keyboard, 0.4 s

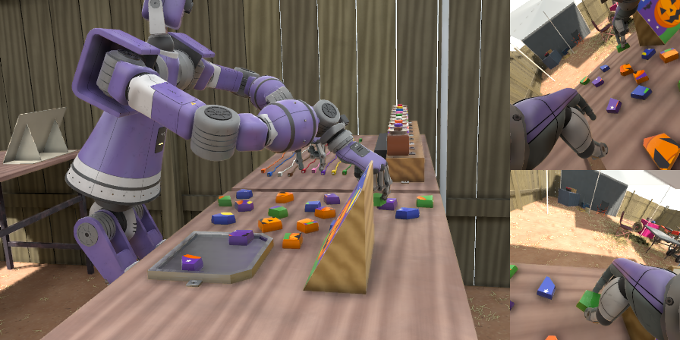R 270 326 1246, 19 97 18, 72 -1 -69, 17, tips 15 24 124, 15 68 125, 7 44 65, -10 41 57. L 151 319 1587, 0 100 0, -86 0 52, 32, tips 15 -15 125, 15 -79 126, 6 -44 74, -10 -40 66. Base. Camera 1252, -1 20 98, 100 6 0

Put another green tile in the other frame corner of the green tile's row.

R> a103 r3 w17 q23 x15 middle 0 1 -1 ring -1 1 -1 L> d16 f4 s50 e4 z5 thumb 0 1 0 index 0 -1 0
